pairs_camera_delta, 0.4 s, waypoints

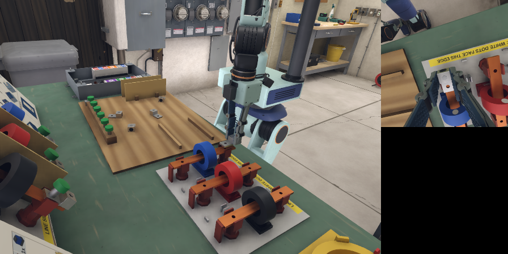R 132 25 787, -5 87 48, 52 44 -73, 24. Base. Camera 491, 5 -87 -48

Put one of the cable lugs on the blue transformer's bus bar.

position x=+0 y=+4 z=+3 rotation rx=-0.1 ry=+0.0 rz=+0.1 grip=-24 | base forward=+0 left=+0 turn_left=+0.0
